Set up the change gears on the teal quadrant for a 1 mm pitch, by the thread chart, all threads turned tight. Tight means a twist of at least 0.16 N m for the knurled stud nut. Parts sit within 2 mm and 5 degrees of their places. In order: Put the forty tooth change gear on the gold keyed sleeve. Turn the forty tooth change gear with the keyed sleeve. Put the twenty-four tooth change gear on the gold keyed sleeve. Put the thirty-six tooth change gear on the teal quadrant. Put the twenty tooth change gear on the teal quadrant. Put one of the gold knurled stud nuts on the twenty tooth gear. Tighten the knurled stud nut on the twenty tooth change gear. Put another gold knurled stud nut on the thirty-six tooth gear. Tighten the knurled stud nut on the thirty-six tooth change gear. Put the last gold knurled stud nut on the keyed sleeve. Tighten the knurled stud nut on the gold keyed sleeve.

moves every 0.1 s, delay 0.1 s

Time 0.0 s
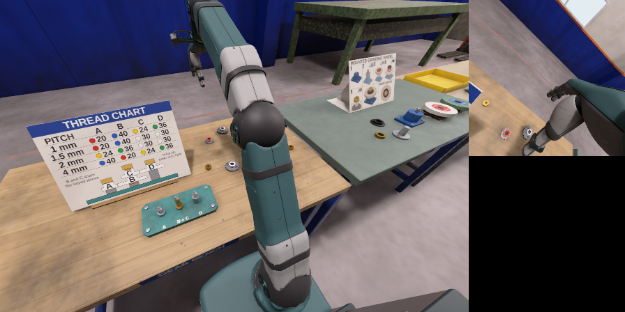C544 R467559414500600500463500593096t515488623i521606624m504606625e511546315

hold
B495500498
B482500493
B467500488
B456501484
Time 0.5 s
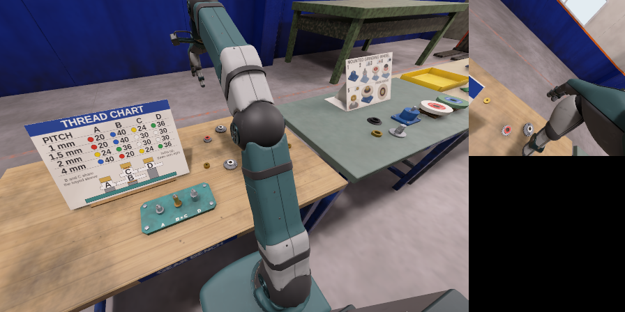C544 R467560414500600500463500593096t515488623i521606624m504606625e511546315

B452501482
B456501485
B468500489
B485500495
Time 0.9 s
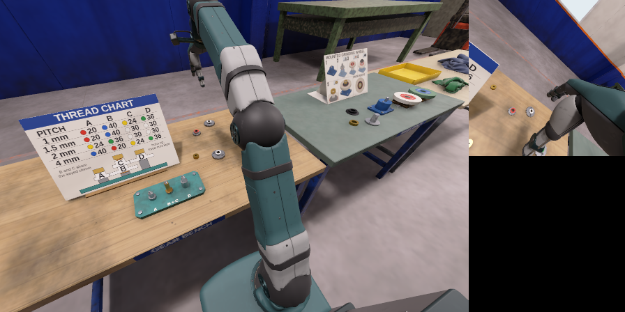C544 R467559414500600500463500593096t515488623i521606624m504606625e510546316

hold
hold
hold
hold
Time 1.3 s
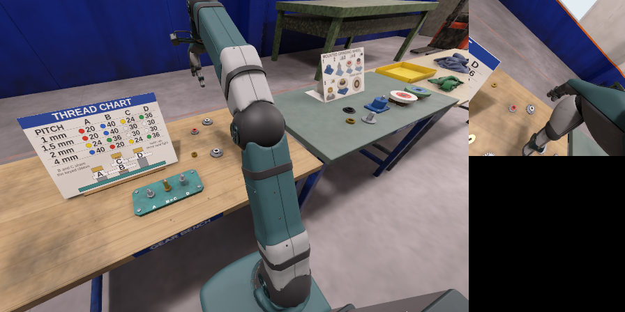C544 R467559414500600500463500593096t515488623i521606624m504606625e511546315

hold
R497505494500499500500t500503501i500497501m500496500
R493510484500498500500t500512501i500488501m500488500
R488515474500496500500m500488500
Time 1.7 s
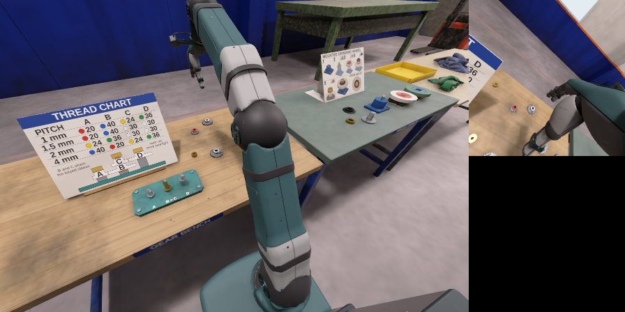C544 R465562411500600500461500592093t515493624i521600626m504601625e512544310

R485520468500495500500t500512500i500489500m500488500
R482524463500494500500t500511500i500489500m500488500
R480526460500493500500t500512500i500489500m500488500
R479527458500493500500t500502500i500501500m500500499
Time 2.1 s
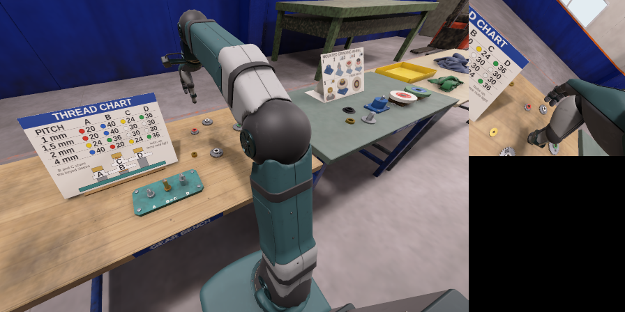C544 R458572396500600500453500588061t515508625i521585626m504585625e516537295

R479526458499492500500t500510500i500496500m500498500
R479526458499492500500t500503500m500495500
R479527459500492500500t500503500i500497500m500495501
R478527458500491500500t500502500i500498500m500499500
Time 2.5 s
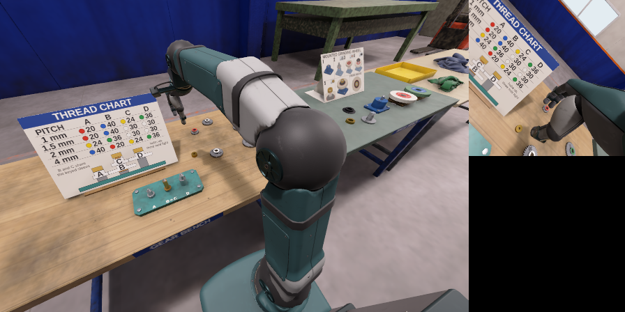C544 R450584378500600501442500582053t515514625i521582626m504581625e520533284

R478527457499491500500t501516498i500490499m500496499
R478527458499491500500t500499500i500499500m500499500
R478526458500491500500t500496500i500501500m500499500
R480523462500492500500
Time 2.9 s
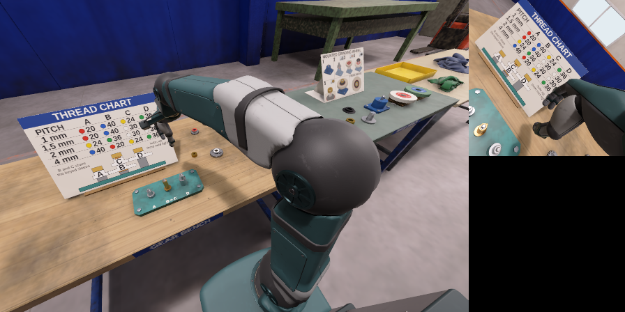C544 R441596360500600501431500573047t515517624i521579626m504579625e523532277

R483520467499493500500
R487515476499495500500
R491509484500496500500
R495504491
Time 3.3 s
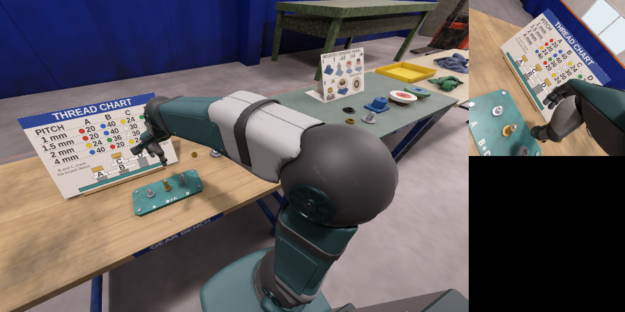C544 R435603350500600500425500566050t515514624i521579626m504579625e524532275

hold
hold
hold
hold
R501506499
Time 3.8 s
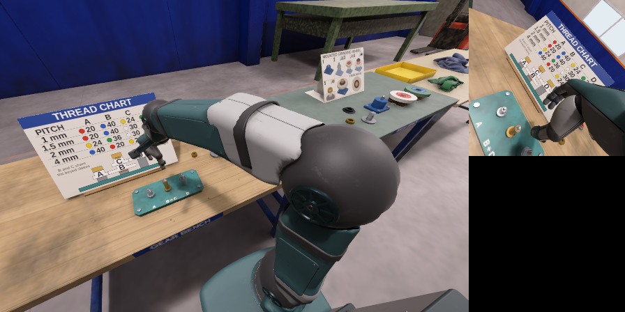C544 R435603349500600500425500566050t515514624i521579626m504579625e524532275

R503515498
R504524498
R504531497
R503537497
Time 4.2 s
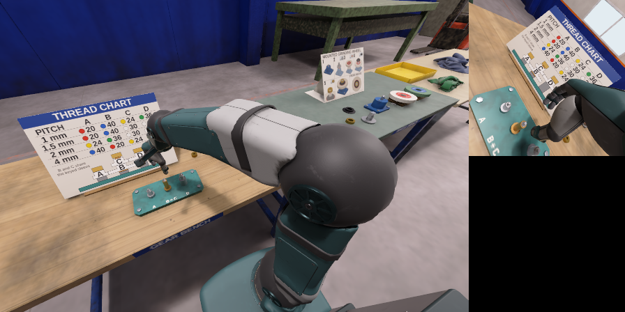C544 R436611348500600500425500566050t515514624i521579626m504579625e524532276

R502540498
R501537500
R500530500
R499521500
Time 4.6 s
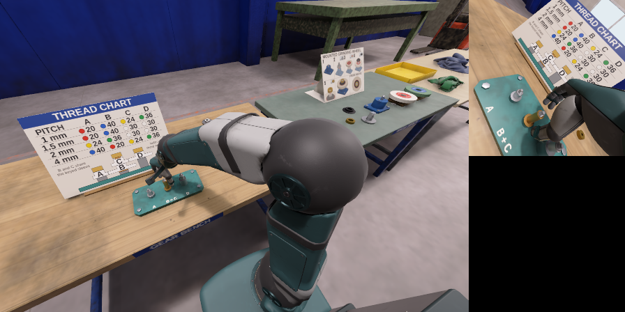C544 R437628347500600500425500566050t515514624i521579626m504579625e519533280

R499514500
R496507501
R493501502
R495500502500500500500
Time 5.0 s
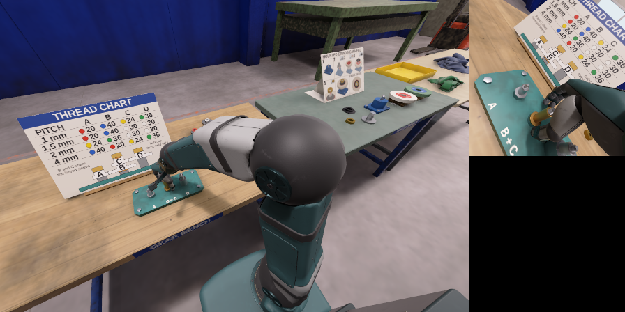C544 R435632348500600500425500566051t515513624i521579626m504579625e516534282

R498500500
R498500498500499500500t501503500
R498500496
R497500496500499500500t501504500
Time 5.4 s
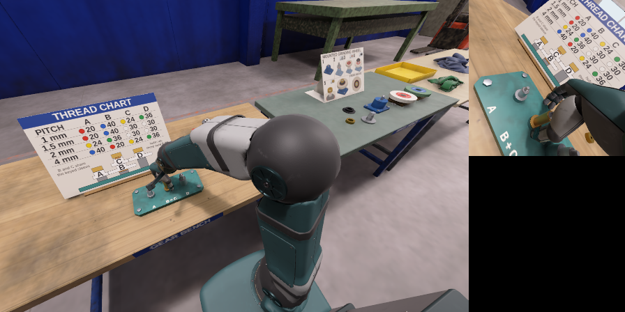C544 R434632347500600500424500565052t515512624i521579626m504579625e516534282

R496500496500499500500
R496500496500499500500t501505500
R496500497500499500500
R497500498
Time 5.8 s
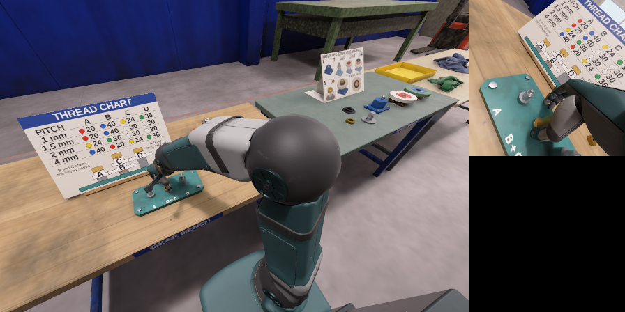C544 R433632346500600499423501564051t516513625i521579626m504579625e515534282

Rt500505500
R501500497501499501500
R503499494
R502493495
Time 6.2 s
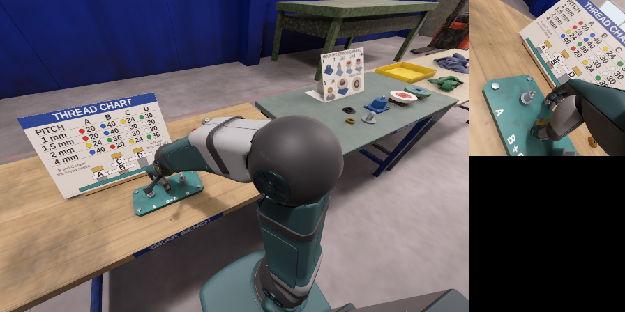C544 R433632344500600500422500563047t516517625i521579626m504579625e517534281

R500485498t499499500
R500475499t499497500
R501468499t500502500i500495500m500495500
R503462503500501499500t500507499m500498500
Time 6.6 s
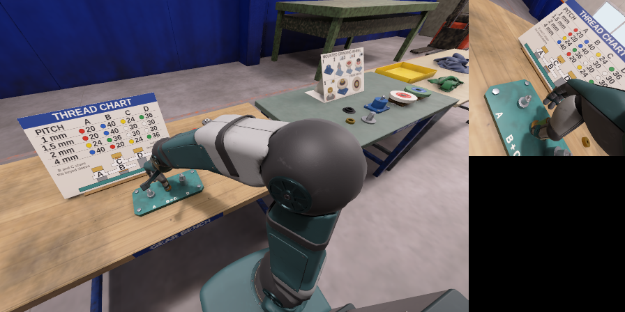C544 R433622343499600500422499563047t515516625i521578626m504578625e521533277

R504460507499502499500t500503500m500496500
R505465512500503500500t500509499i500494499m500497500
R507474515500503500500t500499500i500499500m500498500
R506483513500503500500i500501500
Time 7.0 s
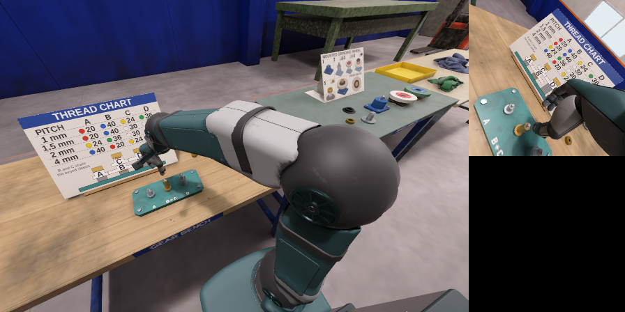C544 R435607348500600500425500566034t515524624i521572625m504574625e524532275

R504489509500502500500
hold
R501499502
hold
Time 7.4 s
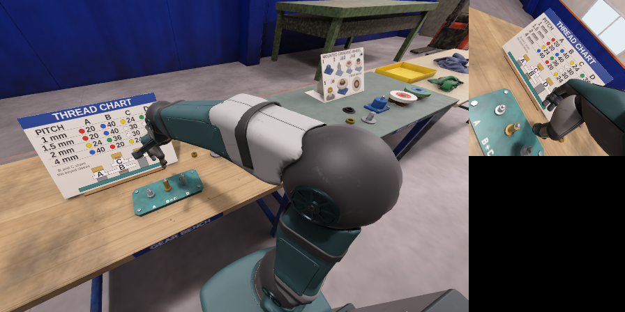C544 R436604350500600500426500567039t515520624i521574625m504574625e524532275

hold
hold
R500506497t500494500i500505500m500505500
R500514494500499500500
R499522491500498500500m500504500
